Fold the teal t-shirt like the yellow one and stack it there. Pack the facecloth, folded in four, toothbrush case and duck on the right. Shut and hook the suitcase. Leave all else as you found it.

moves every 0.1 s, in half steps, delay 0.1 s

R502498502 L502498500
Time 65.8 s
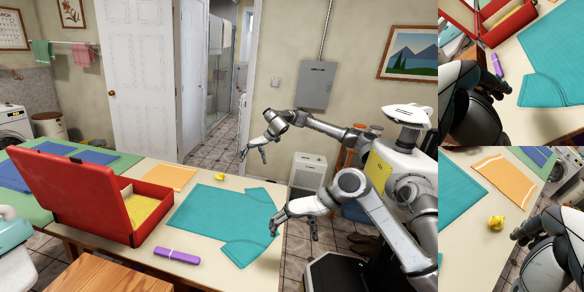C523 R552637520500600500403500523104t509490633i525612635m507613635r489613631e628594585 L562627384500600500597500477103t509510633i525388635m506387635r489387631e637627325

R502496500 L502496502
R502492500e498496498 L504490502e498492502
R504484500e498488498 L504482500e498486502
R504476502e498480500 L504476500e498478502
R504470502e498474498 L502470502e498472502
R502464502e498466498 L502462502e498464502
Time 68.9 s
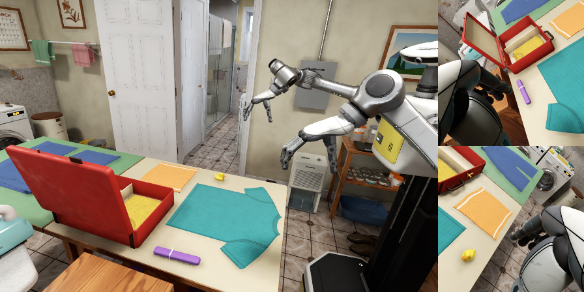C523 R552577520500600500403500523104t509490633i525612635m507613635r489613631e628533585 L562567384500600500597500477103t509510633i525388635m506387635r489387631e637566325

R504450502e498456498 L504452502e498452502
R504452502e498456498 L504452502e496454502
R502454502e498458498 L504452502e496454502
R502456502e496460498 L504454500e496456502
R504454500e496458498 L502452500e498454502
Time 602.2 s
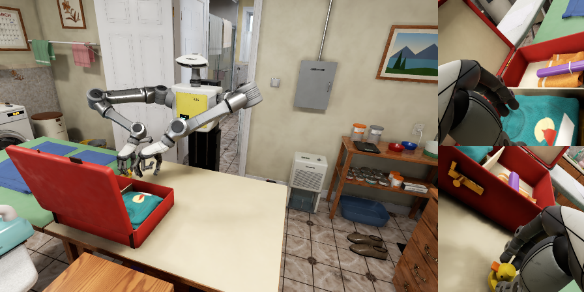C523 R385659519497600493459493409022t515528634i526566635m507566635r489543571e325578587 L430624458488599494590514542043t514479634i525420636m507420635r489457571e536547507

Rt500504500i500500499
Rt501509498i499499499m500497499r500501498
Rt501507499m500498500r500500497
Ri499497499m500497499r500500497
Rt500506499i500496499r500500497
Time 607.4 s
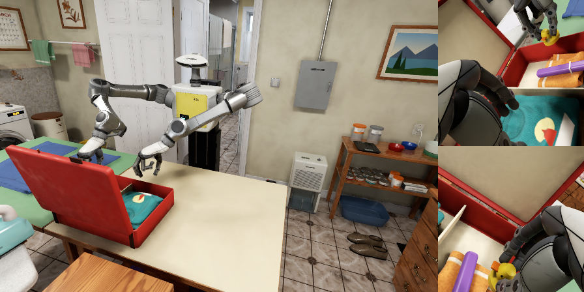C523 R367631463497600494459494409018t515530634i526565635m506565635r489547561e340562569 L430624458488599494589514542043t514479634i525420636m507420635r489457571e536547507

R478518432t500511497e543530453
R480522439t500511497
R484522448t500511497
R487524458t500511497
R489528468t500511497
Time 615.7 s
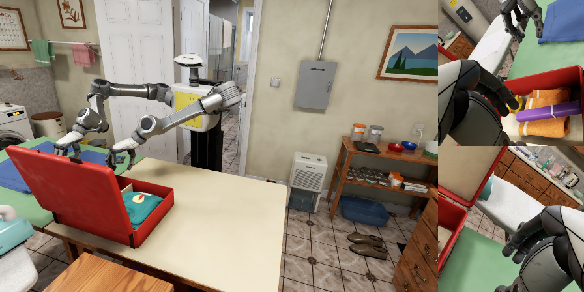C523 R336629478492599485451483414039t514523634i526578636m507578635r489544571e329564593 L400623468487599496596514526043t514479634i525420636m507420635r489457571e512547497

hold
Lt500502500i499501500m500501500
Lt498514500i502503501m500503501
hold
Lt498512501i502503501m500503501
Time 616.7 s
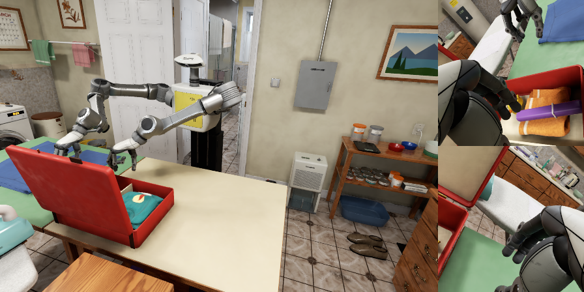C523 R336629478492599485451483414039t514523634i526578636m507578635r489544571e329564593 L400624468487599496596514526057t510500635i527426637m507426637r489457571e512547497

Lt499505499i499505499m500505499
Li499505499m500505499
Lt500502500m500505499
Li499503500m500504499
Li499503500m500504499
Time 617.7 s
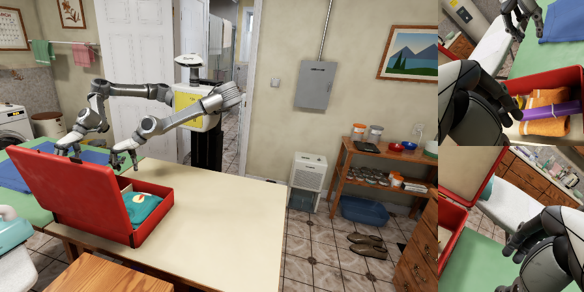C523 R336629478492599485451483414039t514523634i526578636m507578635r489544571e329564593 L400624468487599496596514526051t509505634i525438636m507438635r489457571e512547497

hold
R507496512498494501500 L505488497498496504500
R511494524499488503500 L509478488497492506500
R516494532500484504500 L513470483496488509500
R517492534499482505500 L514468480494486510500
R520494535498480504500 L516466475493484511500
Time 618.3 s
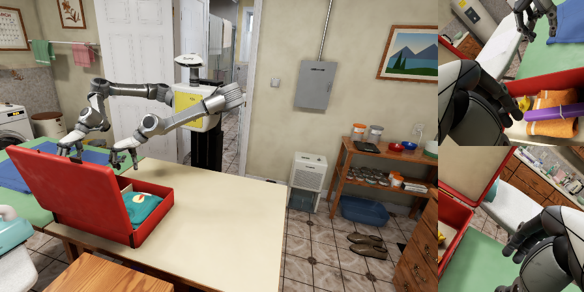C523 R339628483490598483461481410039t514523634i526578636m507578635r489544571e326563599 L402618464482598492592520533051t509505634i525438636m507438635r489457571e518550497

R521494536499478505500 L514464471494484513500
R523494540499476505500 L513460467494482513500
R527496542499474505500e487490530 L515458466492482514500
R529494543499472505500e486488536 L516456463492480514500
R531494542499472505500 L515454462491480517500
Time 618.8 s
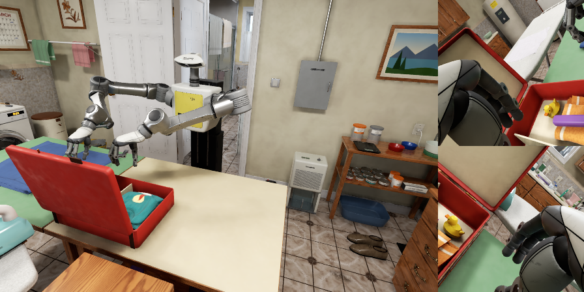C523 R344627492489597480480478405039t514523634i526578636m507578635r489544571e322561608 L404609456474595483585531544051t509505634i525438636m507438635r489457571e525555497

R532496544499470505500 L514450455491478517500
R532498544499470507500 L513452454491478517500
R534498543499470507500 L511450455489476518500
R533498541499468507500 L512450452489476518500
R534498540496468509500 L511450450488478516500e495520496
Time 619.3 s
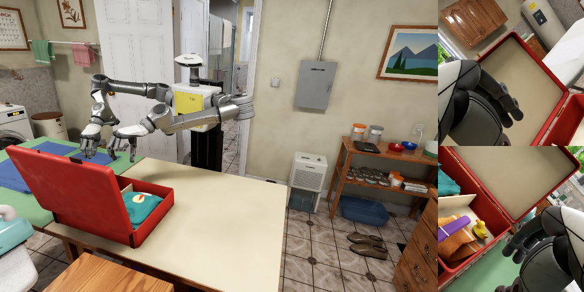C523 R352626502488596475506476403039t514523634i526578636m507578635r489544571e318560618 L407597444465589470569546556051t509505634i525438636m507438635r489457571e529561496

R536500539493470511500 L508452449486480512500e486510496
R540502537490472510500 L503452450485480511500
R539502535490474510500 L504452450485480511500
R539502533491474512500 L504454450487480510500
R540504530493474511500 L504454450487480510500
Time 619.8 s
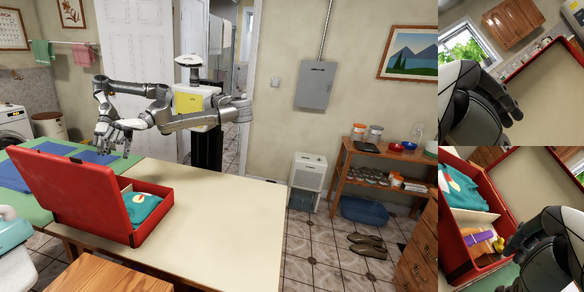C523 R361626511486593465533471410039t514523634i526578636m507578635r489544571e316564625 L409585429463581455553559561051t509505634i525438636m507438635r489457571e526563495

R541504527492474509500 L500456452487482510500
R537506525492476509500 L500458452487482510500
R536504523492478509500e498508504 L499462454488484507500
R534504520493480508500e501506497 L500464456488484507500
R533504518495480507500 L498468460489486509500
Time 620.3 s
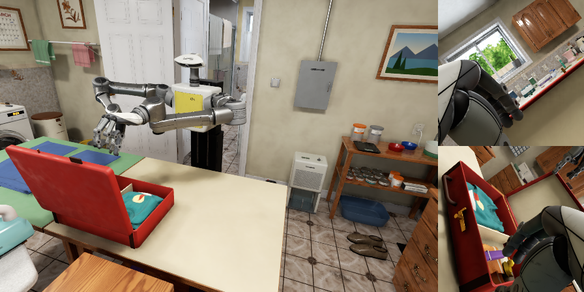C523 R372627517486588454555469423039t514523634i526578636m507578635r489544571e315566628 L409573415466573440538569562050t509505634i525438636m507438635r489457571e518565494

R530506515495482507500 L500472463491488508500
R526502513494484506500 L497472467491490505500
R523502512494486506500 L499476473493490504500e468500500
R517502509 L499486487495494503500
L502492496
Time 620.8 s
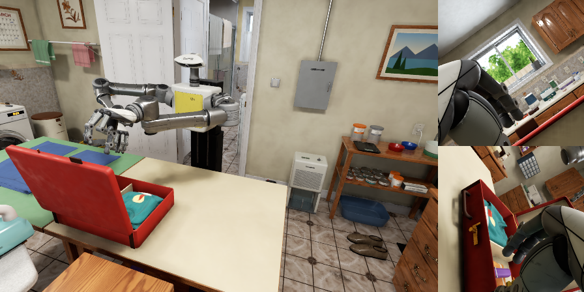C523 R377629520487585449566469432039t514523634i526578636m507578635r489544571e314569628 L408567406468567433529574561050t509505634i525438636m507438635r489457571e512566494

hold
hold
hold
hold
R500498500
hold
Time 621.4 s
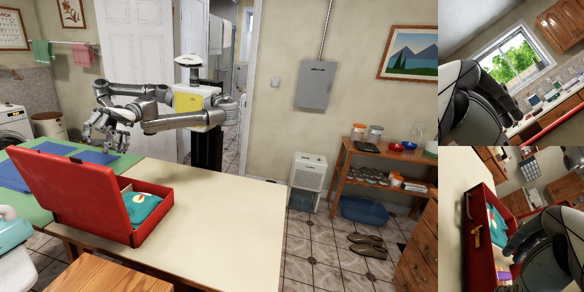C523 R378629520488585449566469432039t514523634i526578636m507578635r489544571e314569628 L408567406468567433529574560050t509505634i525438636m507438635r489457571e512566493

hold
hold
L499498494
L497500486
L494500481
L493502476500498500500
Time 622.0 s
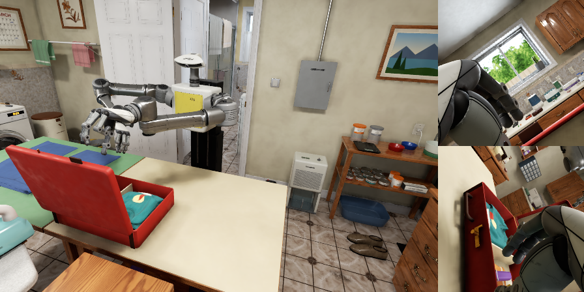C523 R378629520488585449566469432039t514523634i526578636m507578635r489544571e314569628 L407568403468567433529574560050t509505634i525438636m507438635r489457571e509566493

L493504472
L490506471
L489508469498498501500
L489508469
L491510468
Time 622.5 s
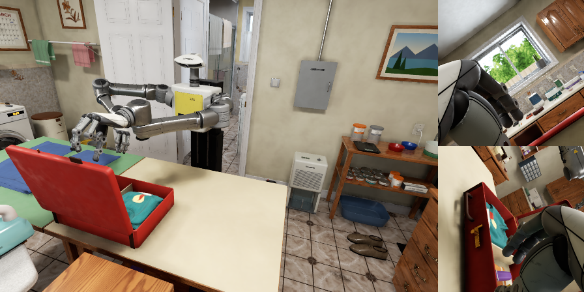C523 R378629520488585449566469432039t514523634i526578636m507578635r489544571e314569628 L404570394469567433528574561050t509505634i525438636m507438635r489457571e501569494

L491510468500498500500
L491514473502496499500
L491514480502496499500
L497518490503496498500e465502506
L502520499504496500500
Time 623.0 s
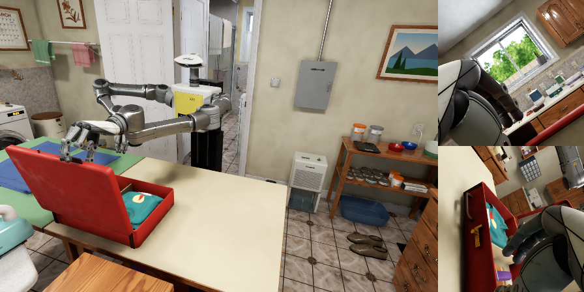C523 R377629520488585449566469432039t514523634i526578636m507578635r489544571e314569628 L402574388471569433528572563050t509505634i525438636m507438635r489457571e491571495

L505520509504496500500
L505522513503498498500
L505512509
hold
hold
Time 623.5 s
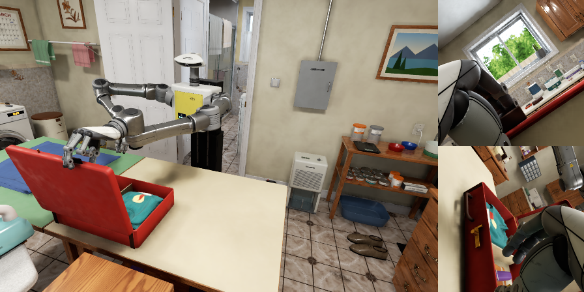C523 R378629520488585449566469432039t514523634i526578636m507578635r489544571e314569628 L402579389473571435527571565050t509505634i525438636m507438635r489457571e492572495

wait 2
L504496511
L508494518502500499500
L511490524
L512488525503500501500
L511490528504500500500
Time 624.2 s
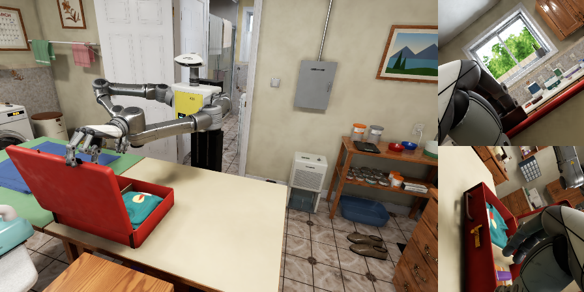C523 R378629520488585449566469432039t514523634i526578636m507578635r489544571e314569628 L404577393473571435527570566051t509505634i525438636m507438635r489457571e497570494

L512492530503500498500i499501500
L513492534503500498500i499502499
L514492536i499503499
L516492537502500499500i499504499
L516492539502500499500i500503499e525488500
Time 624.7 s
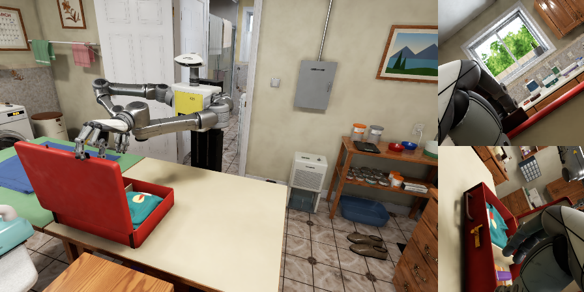C523 R378629520488585449566469432039t514523634i526578636m507578635r489544571e314569628 L406576402474573437528568567050t509505634i524440635m507438635r489457571e505568493

L516494539503500498500i500501500e526486501
L515494542i501499500e523490501
R501498502 L518496543i502497501e523492501
L518498543i502496501
L518500543i501496501
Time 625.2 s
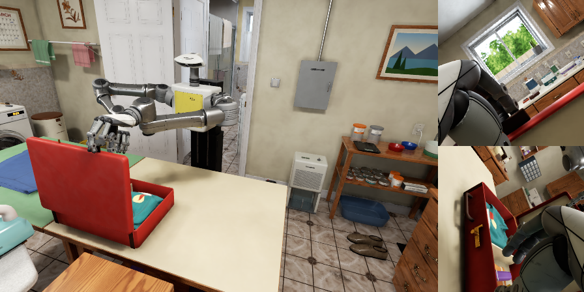C523 R378629520488585449566469432039t514523634i526578636m507578635r489544571e314569628 L410575411475574438528567568050t509505634i526439635m507438635r489457571e514565494

L516500544
L515502542i499501500
L517504541i499503499
L516508539
L515510538e517498502
